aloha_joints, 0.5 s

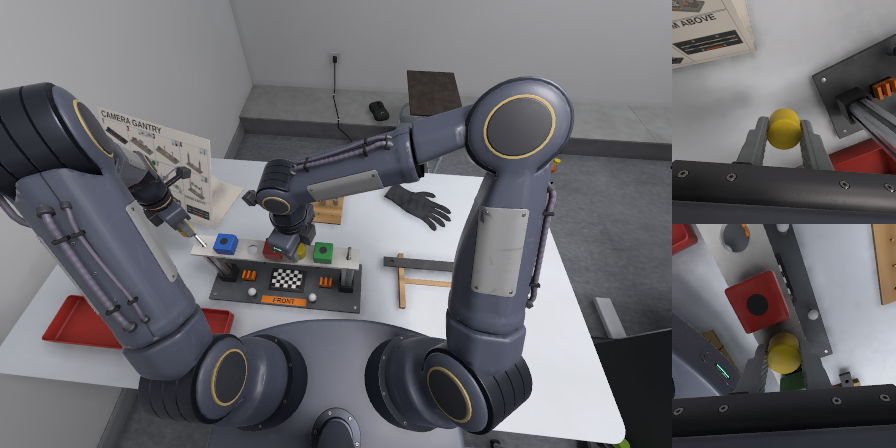R joints -22 47 39 103 -43 65 16, 319 89 231, 0 0 -100, 93 -38 0, 32. L joints -2 34 -41 99 7 44 -74, 422 418 155, 0 0 -100, -61 -79 1, 32. Torso joints 538. Base. Head 0 58. Camera 42 2 788, 53 0 -85, 0 -100 0
[-0.038, 0.588, -0.721, 1.730, 0.120, 0.761, -1.289, 0.29, -0.392, 0.818, 0.675, 1.802, -0.757, 1.128, 0.286, 0.29, 0.538, 0.000, 0.000, 0.000, 0.002, 1.011]

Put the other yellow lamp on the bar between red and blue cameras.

[-0.038, 0.588, -0.721, 1.730, 0.120, 0.761, -1.289, 0.18, -0.392, 0.807, 0.682, 1.794, -0.745, 1.144, 0.278, 0.42, 0.538, 0.000, 0.000, 0.001, 0.002, 1.009]
